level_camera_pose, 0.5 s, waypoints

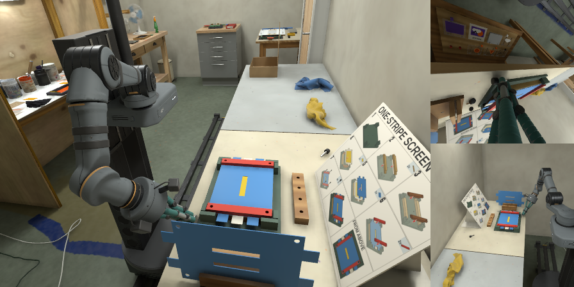R -112 547 509, 51 78 37, -71 15 69, 3. Base. Camera 572, -4 52 85, 100 7 0
R472637377551578537429515569003 B500500500

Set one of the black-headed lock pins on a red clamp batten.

R471637375550579536429513569007 B500501500
